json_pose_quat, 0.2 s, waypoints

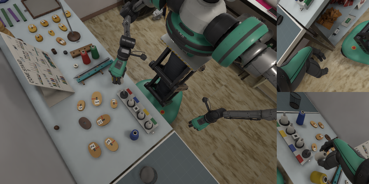R 391 -93 926, -1 0 -100, 92 40 -1, 26, tips 15 25 125, 24 67 125, 6 66 125, -10 43 56, -22 42 51. L 118 364 716, -33 8 -94, -91 24 33, 30, tips 15 -24 124, 24 -69 125, 7 -69 126, -10 -40 66, -22 -39 59. Base. Camera 617 266 1698, -31 -28 -91, -78 62 7
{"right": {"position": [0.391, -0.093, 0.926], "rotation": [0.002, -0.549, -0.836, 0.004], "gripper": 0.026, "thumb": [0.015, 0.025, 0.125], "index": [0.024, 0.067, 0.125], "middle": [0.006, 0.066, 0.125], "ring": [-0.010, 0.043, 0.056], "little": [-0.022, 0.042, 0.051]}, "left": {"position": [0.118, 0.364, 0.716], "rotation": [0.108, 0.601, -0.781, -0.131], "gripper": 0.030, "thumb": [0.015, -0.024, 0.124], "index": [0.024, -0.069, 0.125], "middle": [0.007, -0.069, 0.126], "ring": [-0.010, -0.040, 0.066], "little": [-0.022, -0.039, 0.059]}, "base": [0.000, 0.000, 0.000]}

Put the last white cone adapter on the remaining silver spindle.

{"right": {"position": [0.398, -0.059, 0.918], "rotation": [0.006, -0.512, -0.859, 0.002], "gripper": 0.011, "thumb": [0.016, 0.039, 0.121], "index": [0.023, 0.060, 0.124], "middle": [0.006, 0.059, 0.123], "ring": [-0.011, 0.044, 0.055], "little": [-0.021, 0.042, 0.051]}, "left": {"gripper": 0.031, "middle": [0.007, -0.069, 0.125]}}
